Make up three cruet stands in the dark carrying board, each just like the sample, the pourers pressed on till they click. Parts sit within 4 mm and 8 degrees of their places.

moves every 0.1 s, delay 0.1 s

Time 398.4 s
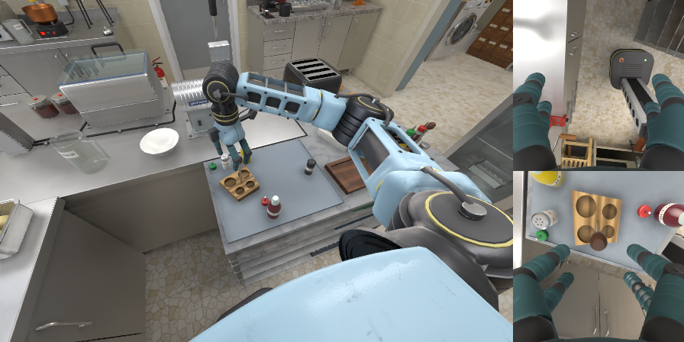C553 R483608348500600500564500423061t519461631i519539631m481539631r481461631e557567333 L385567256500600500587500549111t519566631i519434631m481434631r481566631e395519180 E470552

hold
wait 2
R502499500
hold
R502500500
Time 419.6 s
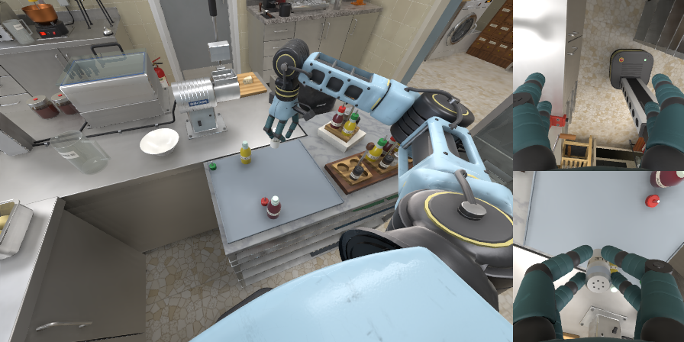C553 R527602366500600501432500427008t519487629i519511627m481521631r481478631e592559320 L385567256500600500587500549111t519566631i519434631m481434631r481566631e395519180 E470552

R585479492500488499500
R585479492500488500500
R585479492500488500500
R585479492500488500500
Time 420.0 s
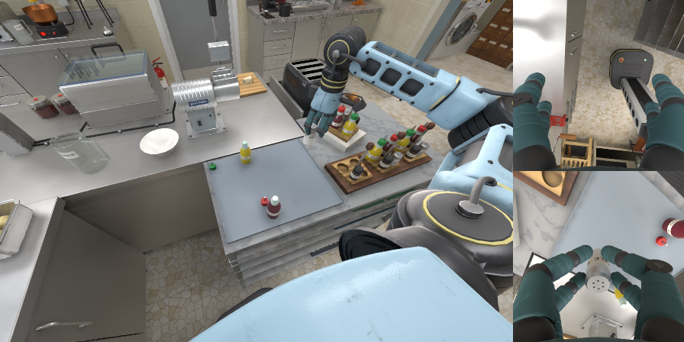C553 R551596364500600500441500419008t519487629i519511627m481521631r481478631e603554309 L385567256500600500587500549111t519566631i519434631m481434631r481566631e395519180 E470552

R585479493500488499500e523487459
R585479493500488499500e518492463
R584480492500488499500
R582483492500488499500
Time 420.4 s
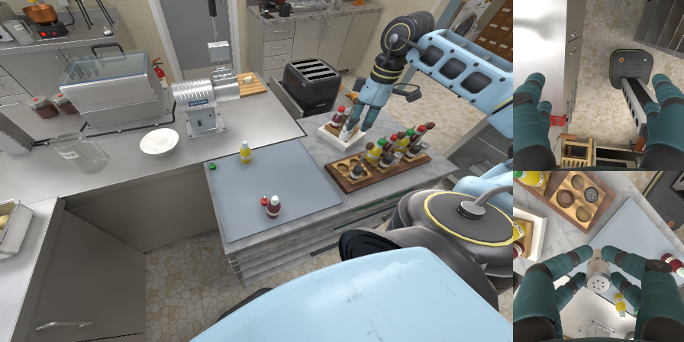C553 R578590362499600500453500412008t519487629i519511627m481521631r481478631e612549294 L384567256500600500587500549111t519566631i519434631m481434631r481566631e395519180 E470552

R574495493500490499500
R563509494500492499500
R542535495
R522557497
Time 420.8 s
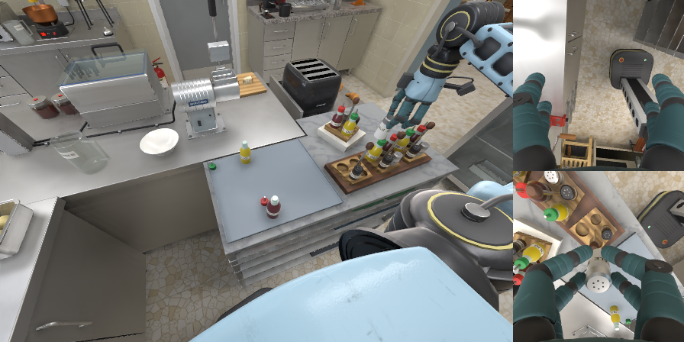C553 R603587360499600500464500407008t519487629i519511627m481521631r481478631e615548286 L384567256500600500587500549111t519566631i519434631m481434631r481566631e395519180 E470552

R508574498e502504495
R502580499
R500576499
R500568498
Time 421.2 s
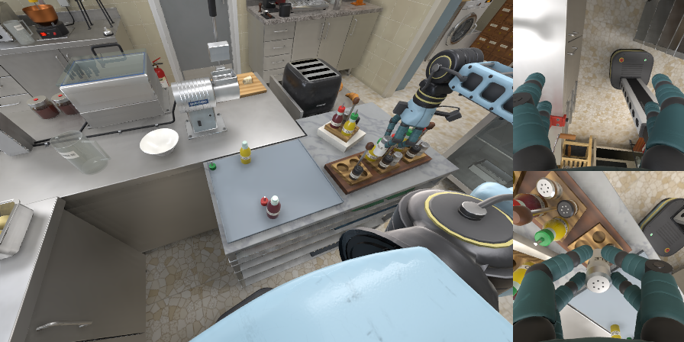C553 R609608360500600500465500406008t519487629i519511627m481521631r481478631e615548284 L384567256500600500587500549111t519566631i519434631m481434631r481566631e395519180 E470552

R500553498
R500537498
R499520498
hold
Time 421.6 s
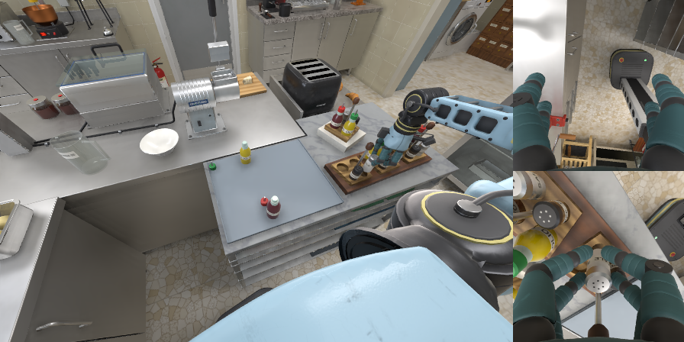C553 R609629359500600500465500406008t519487629i519511627m481521631r481478631e614550287 L384567256500600500587500549111t519566631i519434631m481434631r481566631e395519180 E470552

R499502498
hold
hold
R500499499
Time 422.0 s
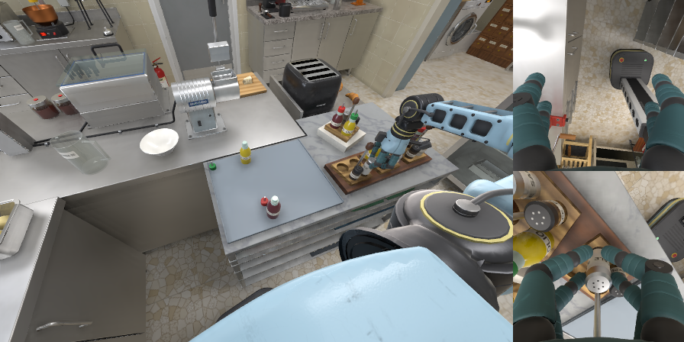C553 R608630359500600500465500406008t519487629i519511627m481521631r481478631e615550287 L384567256500600500587500549111t519566631i519434631m481434631r481566631e395519180 E470552

R500500499
R499501498
R499503498
R499505498
R499506498
R499506499
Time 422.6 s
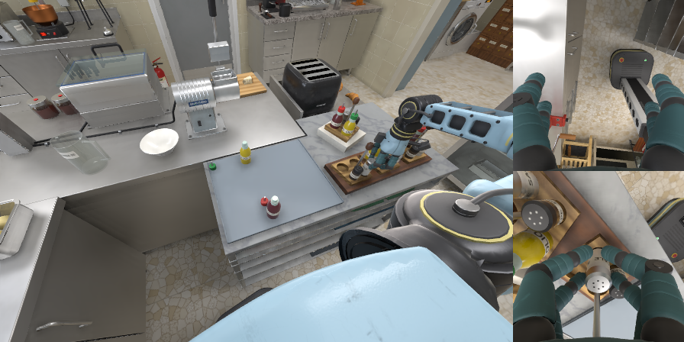C553 R608631359500600500465500406008t519487629i519511627m481521631r481478631e614550287 L384567256500600500587500549111t519566631i519434631m481434631r481566631e395519180 E470552

R500506499
R500506499
R500507498
R500506499
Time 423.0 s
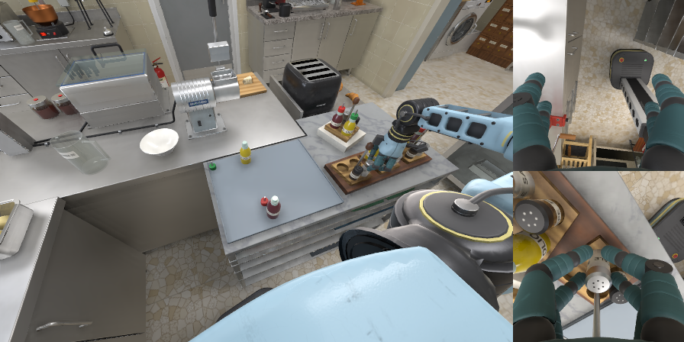C553 R608634359500600500465500406008t519487629i519511627m481521631r481478631e614550288 L384567256500600500587500549111t519566631i519434631m481434631r481566631e395519180 E470552

R500506499
hold
R500502498
hold
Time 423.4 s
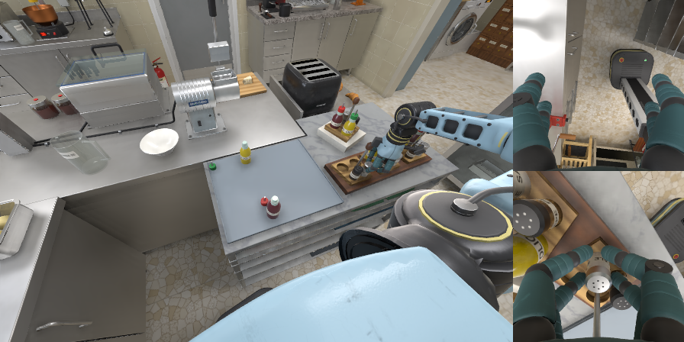C553 R608636359500600500465500406008t519487629i519511627m481521631r481478631e614550289 L384567256500600500587500549111t519566631i519434631m481434631r481566631e395519180 E470552

hold
hold
R500499499t500498500i500503501m500491497r500509497
R500498499t500488502i500513503m500502499r500498499
R500497499t500478502i500525503m500514500r500486500
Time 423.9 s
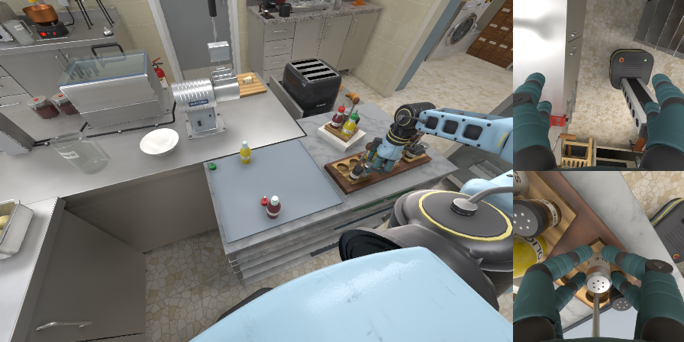C553 R608636359500600500465500406010t519486629i519512628m481521631r481478631e614550289 L384568256500600500587500549111t519566631i519434631m481434631r481566631e395519180 E470552

R500494499t500476502i500527503m500518500r500482500
R500487499m500517500r500483500
R500476499m500510500r500491500e503500491
R498457499i500504500
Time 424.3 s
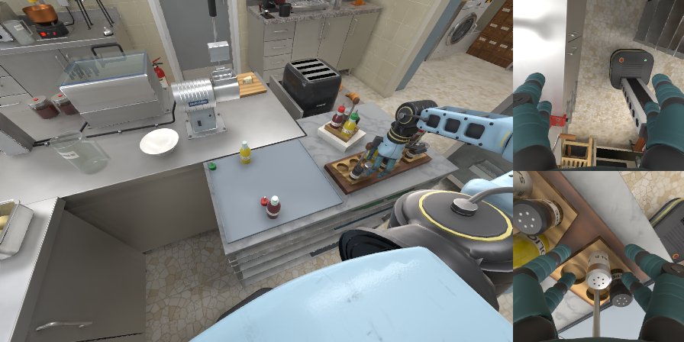C553 R608634359500600500465500406060t519461631i519538631m481538631r481462631e614550289 L384567256500600500587500549111t519566631i519434631m481434631r481566631e395519180 E470552

R494440499
R484430501500499500500
R470429504499498500500
R453438507499495500500
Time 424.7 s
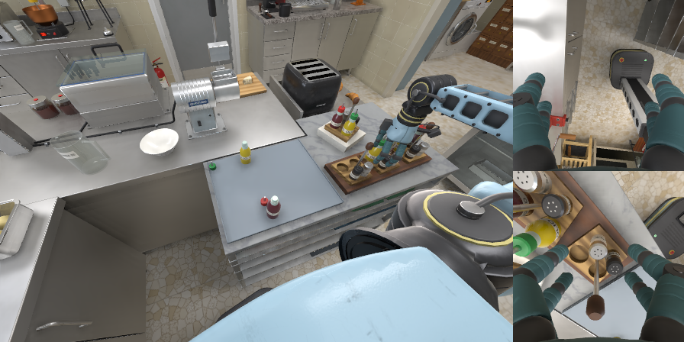C553 R605615360500600501466501406064t519460631i519540631m481540631r481460631e615549285 L384567256500600500587500549111t519566631i519434631m481434631r481566631e395519180 E470552

R438451510499493500500
R427467513500491500500
R420481514500490500500
R417493514500489501500
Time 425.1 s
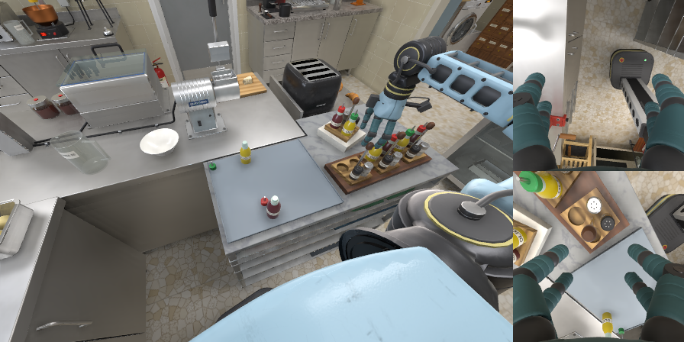C553 R586600364501600500473501404064t519460631i519540631m481540631r481460631e613549290 L384567256500600500587500549111t519566631i519434631m481434631r481566631e395519180 E470552

R417501513500489501500
R417507513500489501500
R418511513500490501500
R418515514500490501500e457514549
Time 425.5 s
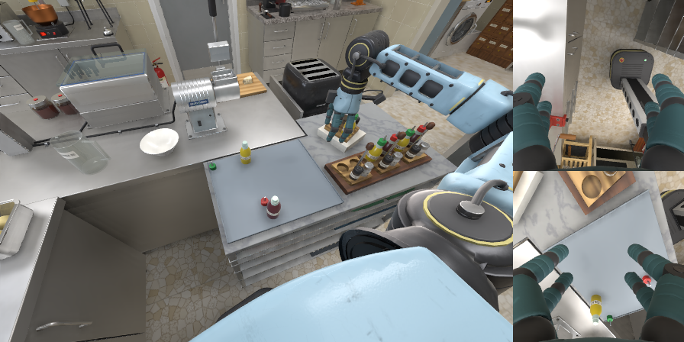C553 R556601369501600500486500401064t519460631i519540631m481540631r481460631e603555310 L384567256500600500587500549111t519566631i519434631m481434631r481566631e395519180 E470552

R418517514500490501500e452513545
R419518514501489500500e447513542
R419518513501489500500
R419518513501489500500
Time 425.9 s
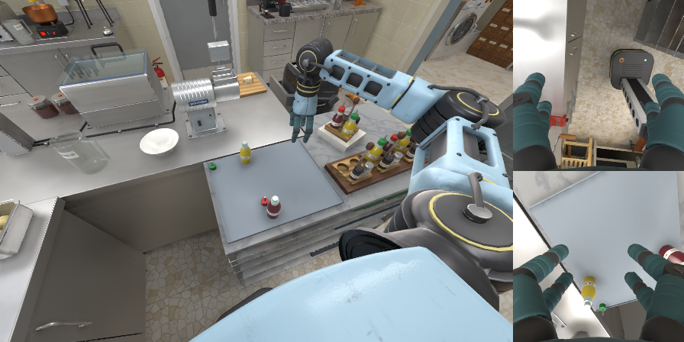C553 R533606374501600499497500400064t519460631i519540631m481540631r481460631e591558321 L385567256500600500587500549111t519566631i519434631m481434631r481566631e395519180 E470552

R419518513501490501500
R419519513501490501500
R421520513501490501500
R429523512501491501500
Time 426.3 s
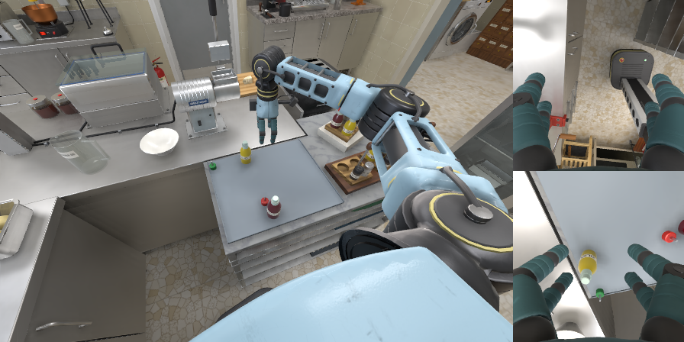C553 R503613379501600499510499400064t519460631i519540631m481540631r481460631e564563333 L385567256500600500587500549111t519566631i519434631m481434631r481566631e395519180 E470552

R441525510501492501500
R460525507
R478522504
R492515502
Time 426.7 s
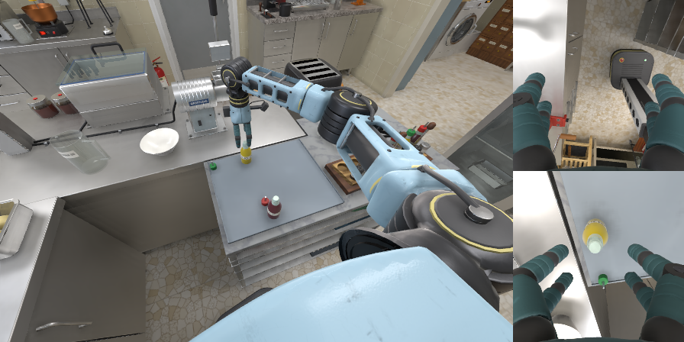C553 R488620382501600499516499401064t519460631i519540631m481540631r481460631e549565334 L385567256500600500587500549111t519566631i519434631m481434631r481566631e396519180 E470552

R499508501
hold
hold
hold
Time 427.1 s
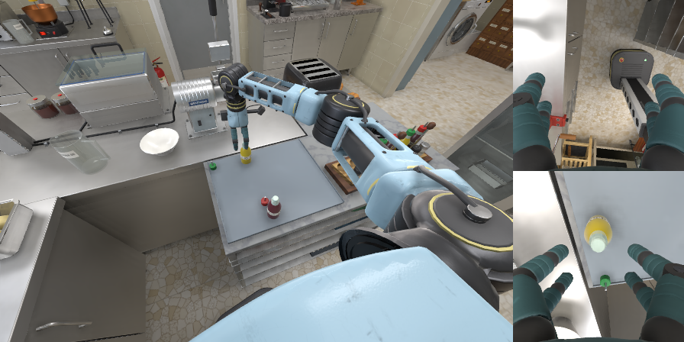C553 R486623383500600500517500401064t519460631i519540631m481540631r481460631e546566334 L385567256500600500587500549111t519566631i519434631m481434631r481566631e395519180 E470552

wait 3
R502499499
hold
R502500499
hold
hold
R501510499500499500500t500512500i500488500m500488500r500512500
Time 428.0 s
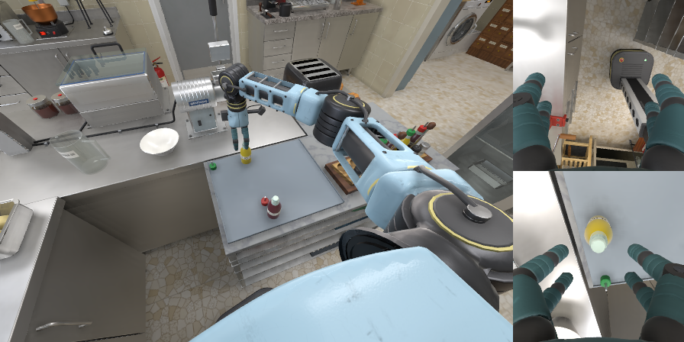C553 R487623383500600500517500401064t519460631i519540631m481540631r481460631e546566334 L385567256500600500587500549111t519566631i519434631m481434631r481566631e395519180 E470552

R501520499
R501524499t500512500i500488500m500488500r500512500
R501520499t500512500i500488500m500488500r500512500
R501512499t500512500i500487500m500488500r500512500
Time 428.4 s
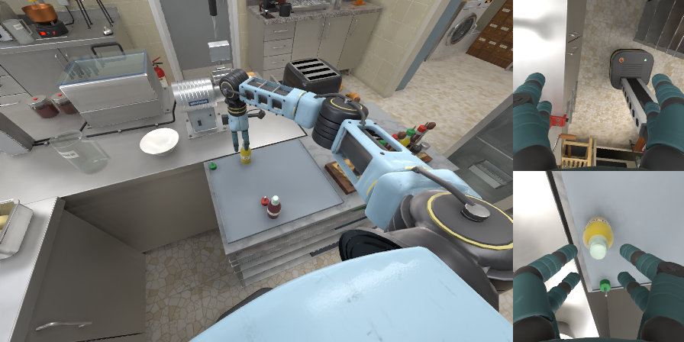C553 R487628383500600500517500402043t519471631i519530631m481530631r481470631e545568333 L385567256500600500587500549111t519566631i519434631m481434631r481566631e395519180 E470552

Rt500512500i500487500m500488500r500512500
Rt500504499i500494499m500495499r500505499
Rt500509496i500486494m500486495r500514495
Rt500517492i500475488m500477489r500523489
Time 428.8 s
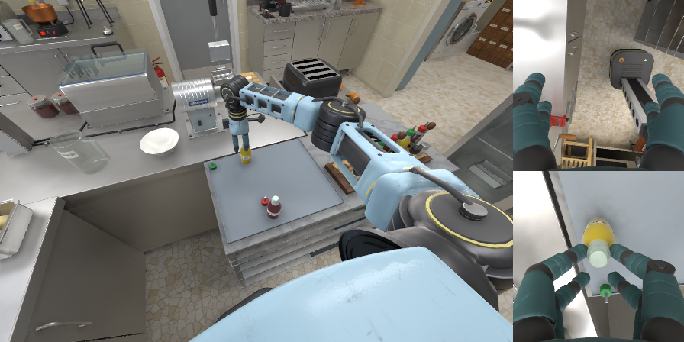C553 R487631383500600500518500402021t519482631i519519632m481518631r481483631e545569333 L385567256500600500587500549111t519566631i519434631m481434631r481566631e395519180 E470552

R502498499t500521490i500470483m500472485r500527485
R503489499i500470484m500481489r500519489
R508479498t500521491i500469484m500483491r500516491
R526472495
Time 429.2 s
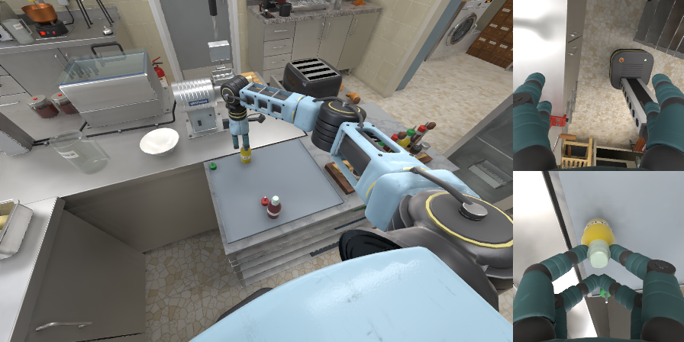C553 R487630382500600500518500402017t519484630i519517631m481506626r481495626e546569333 L385567256500600500587500549111t519566631i519434631m481434631r481566631e396519180 E470552

R548471492
R568478489
R581485487
R587493486
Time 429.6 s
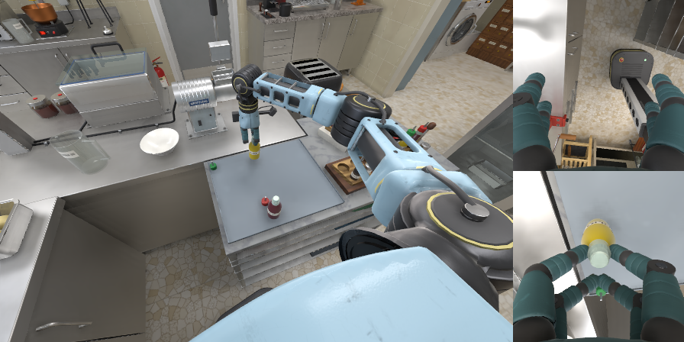C553 R498622381500600501518501402017t519484630i519518631m481505626r481494626e560566333 L385567255500600500587500549111t519566631i519434631m481434631r481566631e396519180 E470552

R589496486
R589497485
R589497485
R589497485
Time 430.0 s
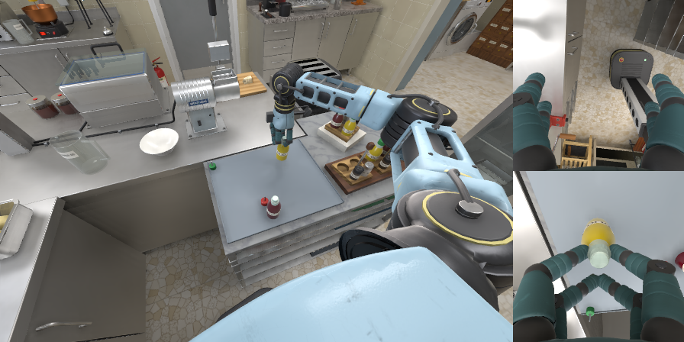C553 R526620376499600501518501402017t519484630i519518631m481505626r481494626e584564325 L385567256500600500587500549111t519566631i519434631m481434631r481566631e395519180 E470552

R589497485
R589497485
R588497486
R581497487
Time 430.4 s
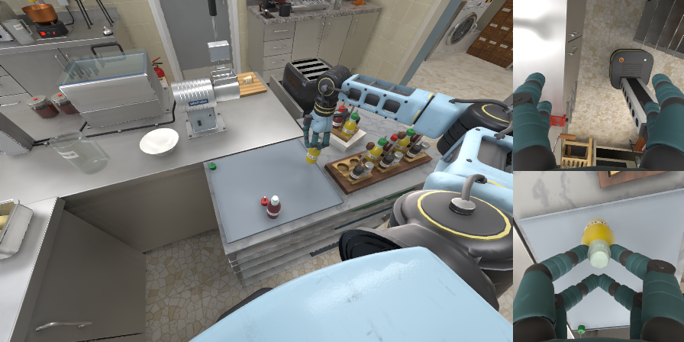C553 R558620371499600500518501402017t519484630i519518631m481505626r481494626e604556307 L385567256500600500587500549111t519566631i519434631m481434631r481566631e395519180 E470552

R571498488
R551503491
R532508494
R514508497
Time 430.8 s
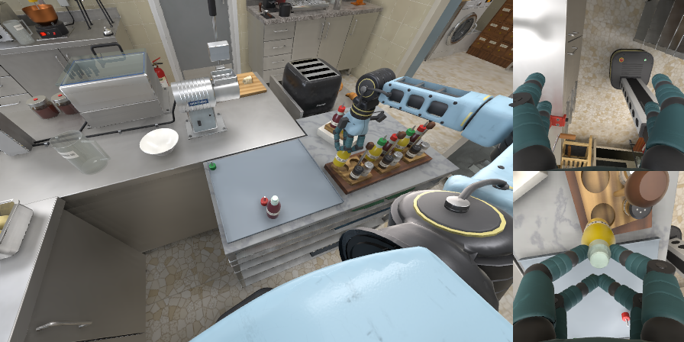C553 R578620368499600500517500402017t519484630i519518631m481505626r481494626e609552299 L384567256500600500587500549111t519566631i519434631m481434631r481566631e395519180 E470552

hold
hold
R500499498t500519492i500468483
hold
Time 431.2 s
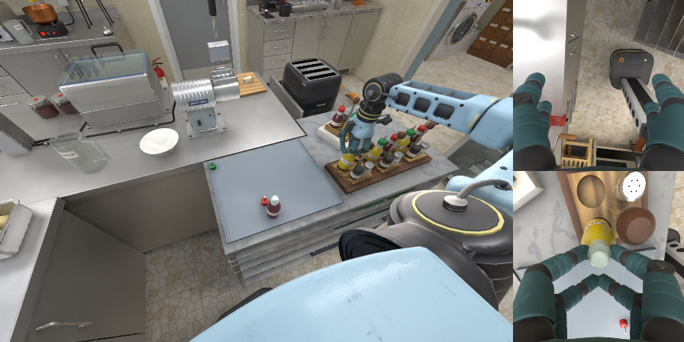C553 R582622367500600500518500402017t519484630i519518631m481505626r481494626e610551298 L384567256500600500587500549111t519566631i519434631m481434631r481566631e395519180 E470552

hold
hold
hold
R498498499
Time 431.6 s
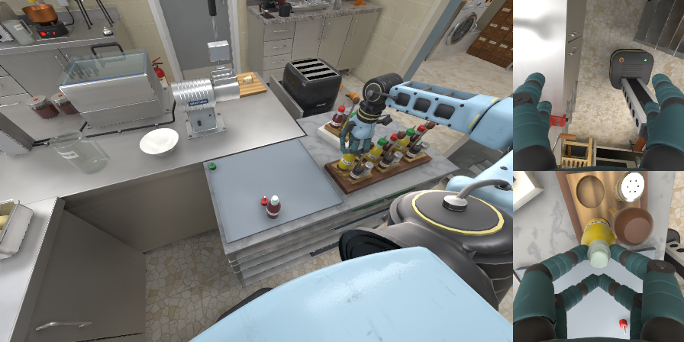C553 R582622367500600500518500402017t519484630i519517631m481505626r481494626e610551298 L384567256500600500587500549111t519566631i519434631m481434631r481566631e395519180 E470552

hold
hold
hold
hold
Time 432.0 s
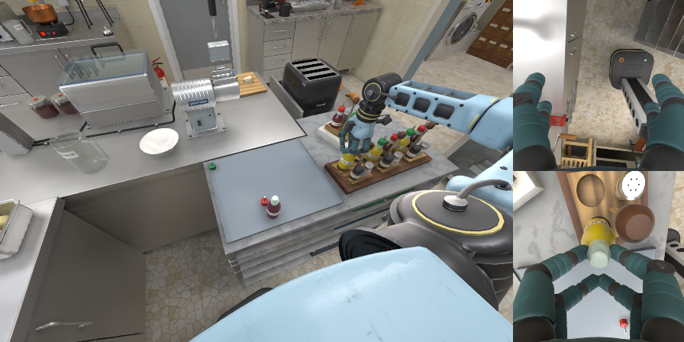C553 R582622367500600500517500402017t519484630i519517631m481505626r481494626e610551298 L384567256500600500587500549111t519566631i519434631m481434631r481566631e395519180 E470552

R500500498
R500502497
R500505496
R500506497
